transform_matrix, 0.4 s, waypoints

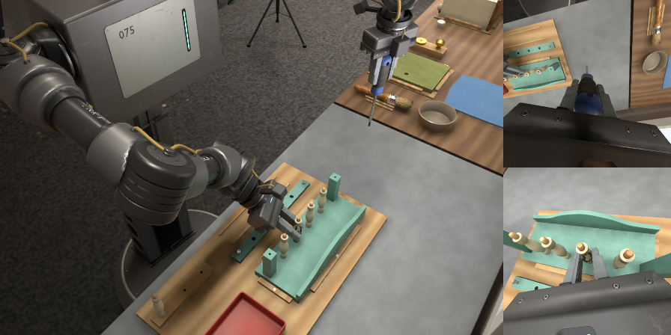R 508 40 72, 62 35 -70, 49 -87 0, 19. L 473 350 321, 0 1 -100, 30 95 1, 32. Base. Camera 860 -433 925, -49 47 -74, 71 71 -2
right matrix: 0.608 0.491 0.624 0.508 0.341 -0.871 0.353 0.040 0.717 -0.001 -0.697 0.072; gripper: 0.019
left matrix: -0.953 0.304 0.000 0.473 0.304 0.953 0.005 0.350 0.001 0.005 -1.000 0.321; gripper: 0.032
base: 0.000 0.000 0.000

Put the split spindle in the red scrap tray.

right matrix: 0.611 0.487 0.623 0.508 0.336 -0.873 0.353 0.039 0.716 -0.006 -0.698 0.087; gripper: 0.000
left matrix: -0.953 0.304 0.000 0.473 0.304 0.953 0.006 0.350 0.001 0.006 -1.000 0.321; gripper: 0.000
